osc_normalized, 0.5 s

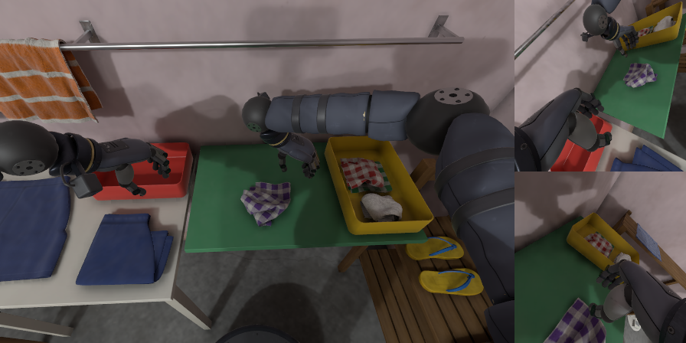R 557 -106 922, 0 1 -100, 8 -100 -1, 42, tips 15 18 124, 21 75 126, 4 75 125, -12 76 122, -28 78 109. L 438 228 1013, 7 -5 -100, -79 60 -8, 43, tips 15 -18 124, 21 -76 125, 4 -76 125, -13 -76 122, -28 -79 109. Base. Head 0 50. Camera 127 0 1418, 64 0 -77, 0 -100 0

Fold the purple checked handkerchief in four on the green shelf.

[0.006, 0.059, -0.043, -0.014, 0.001, -0.028, 0.13, 0.000, 0.000, 0.000, 0.000, 0.000, 0.000, 0.000, 0.000, 0.000, 0.000, 0.000, 0.000, 0.000, 0.000, 0.000, 0.000, 0.000, 0.000, 0.000, 0.000, 0.000, 0.09, 0.000, 0.000, 0.000, 0.000, 0.000, 0.000, 0.000, 0.000, 0.000, 0.000, 0.000, 0.000, 0.000, 0.000, 0.000, 0.000, 0.000, 0.000, 0.000, 0.000]
